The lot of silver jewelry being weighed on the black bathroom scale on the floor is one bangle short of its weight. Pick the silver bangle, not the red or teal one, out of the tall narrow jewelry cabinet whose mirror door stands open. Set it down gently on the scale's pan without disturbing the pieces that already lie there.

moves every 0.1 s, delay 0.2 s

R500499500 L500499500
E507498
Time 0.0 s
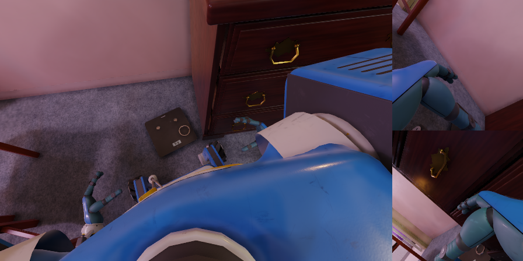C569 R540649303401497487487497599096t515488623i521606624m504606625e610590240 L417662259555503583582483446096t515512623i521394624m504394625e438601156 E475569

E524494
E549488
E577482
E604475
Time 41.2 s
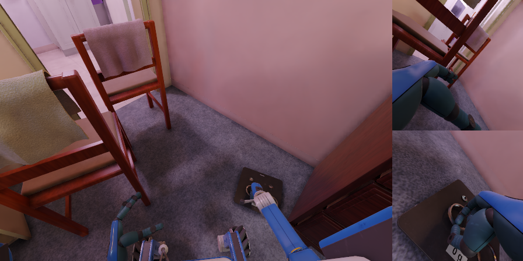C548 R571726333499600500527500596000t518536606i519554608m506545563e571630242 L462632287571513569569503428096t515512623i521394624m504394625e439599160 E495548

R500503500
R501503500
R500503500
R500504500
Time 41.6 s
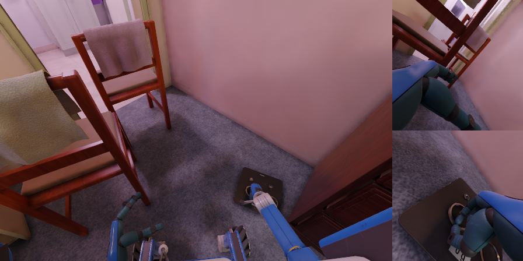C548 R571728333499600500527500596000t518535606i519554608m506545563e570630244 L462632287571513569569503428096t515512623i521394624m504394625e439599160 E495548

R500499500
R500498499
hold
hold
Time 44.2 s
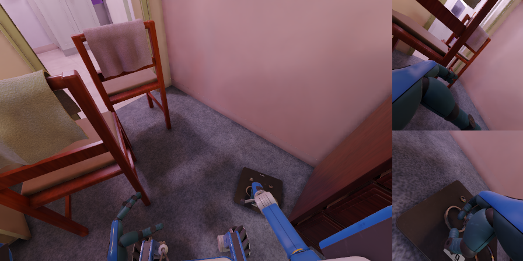C548 R571722334500600500527500596012t518528606i518566607m506543574e573630240 L462632287571513569569503428096t515512623i521394624m504394625e439599160 E495548

R500482500
R500489500
hold
R500499500
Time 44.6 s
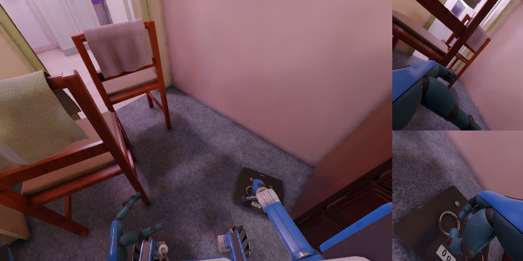C548 R571716333500600500527500596012t518528606i518566607m506543574e575629237 L462632287571513569569503428096t515512623i521394624m504394625e439599160 E495548

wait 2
Re511497504
Re520494507
Re522492509
R500498500t499495500i499505500e520492508
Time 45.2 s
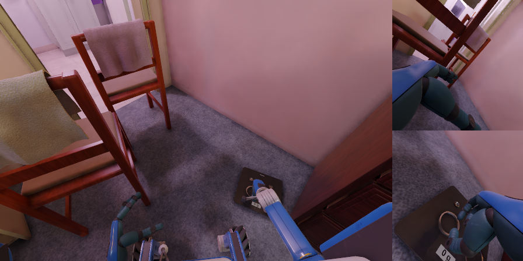C548 R571716334500600500527500596012t518528606i518566607m506543574e579628238 L462632287571513569569503428096t515512623i521394624m504394625e439599160 E495548

R500494499502500499500t497486504i497516506e511496499
R499490497505501498500t498482513i497524517e501500488
R498486495508501497500t499475517i499532515
R498483495510501497500t500473511
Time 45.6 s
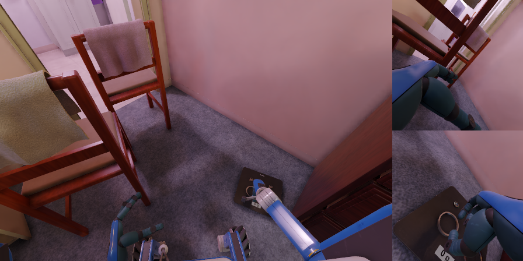C548 R571714333501600502527498596027t516519609i516577613m506543574e584626237 L462632287571513569569503428096t515512623i521394624m504394625e439599160 E495548

R498481493511502496500t501480503i501510499
R498479492513502495500t500490499
R497476492515502495500e479502469
R497474492516502495500i500504499e477500469
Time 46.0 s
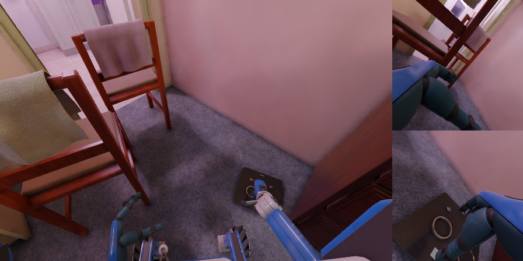C548 R570707331506598517529482594068t516490624i515602625m506543574e577628225 L462632287571513569569503428096t515512623i521394624m504394625e439599160 E495548

R497475491515502495500e476499472
R498478492514502495500e480498478
R498481493512502495500e490497484
R498482494511502496500e500497489
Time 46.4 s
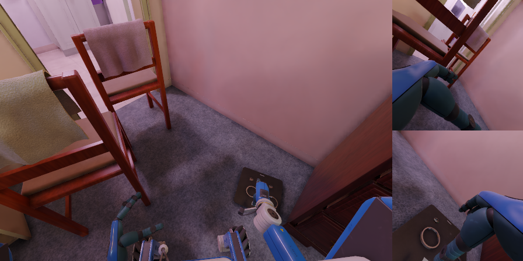C548 R569696328514591538530460587071t516488623i515604624m506543574e569627214 L462632287571513569569503428096t515512623i521394624m504394625e439599160 E495548

R498485495509502497500e505497493
R498488497507501497500e506497496
R499493498505500498500
R500497499
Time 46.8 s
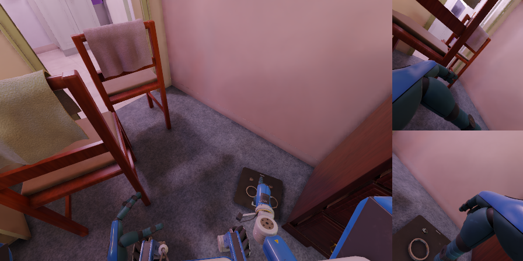C548 R569689327520584551529445578071t516488623i515605624m506543574e570626210 L462632287571513569569503428096t515512623i521394624m504394625e439599160 E495548

hold
hold
hold
hold
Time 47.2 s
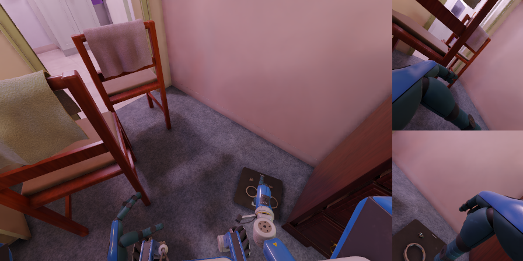C548 R569688326520582554529443577071t516488623i515605624m506543574e571625210 L462632287571513569569503428096t515512623i521394624m504394625e439599160 E495548

hold
hold
hold
hold
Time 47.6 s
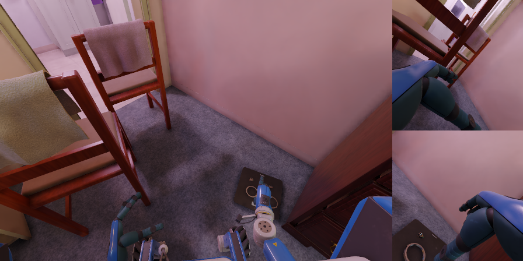C548 R569688326520582554529443577071t516488623i515605624m506543574e571625210 L462632287571513569569503428096t515512623i521394624m504394625e439599160 E495548

hold
hold
hold
hold
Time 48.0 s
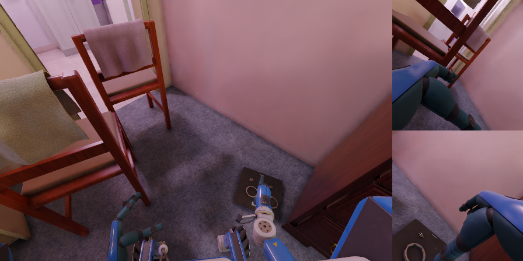C548 R569688326520582554529443577071t516488623i515605624m506543574e571625210 L462632287571513569569503428096t515512623i521394624m504394625e439599160 E495548

done
